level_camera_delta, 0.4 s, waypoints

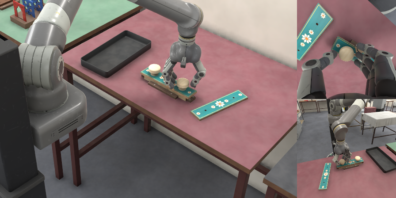R 166 1119 1497, 0 100 0, -98 0 21, 56, tips 0 -41 176, 30 37 178, 0 38 178, -30 38 178. Base. Camera 1988, 2 63 78, 100 -3 0

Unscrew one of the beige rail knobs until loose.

R500500499500499500490t500505500i500496501m500495500r500494500 B500500500
